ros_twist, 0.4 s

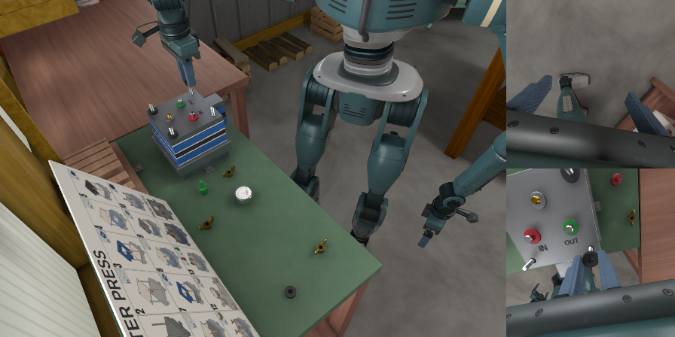R 297 -382 1049, 0 0 -100, -45 -89 0, 23. L 97 328 495, -1 -1 -100, 99 -17 0, 110. Camera 853 134 1533, -55 -35 -75, -46 88 -7

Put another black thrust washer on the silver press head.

right_twist: {linear: {x: 0.000, y: -0.001, z: -0.041}, angular: {x: 0.00, y: 0.00, z: 0.00}}
right_gripper: {position: 0.000}
left_twist: {linear: {x: 0.000, y: 0.000, z: 0.000}, angular: {x: 0.00, y: 0.00, z: 0.00}}
left_gripper: {position: 0.110}
